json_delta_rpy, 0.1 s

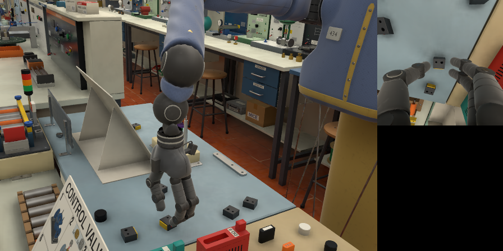R 864 131 47, 0 0 -100, -23 97 0, 44, tips 0 -34 176, 15 32 178, -15 32 178. Base. Camera 1208 800 567, -47 -80 -37, -87 49 3

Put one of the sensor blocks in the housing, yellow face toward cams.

{"arm": {"position": {"x": 0.9, "y": -0.3, "z": -3.6}}}
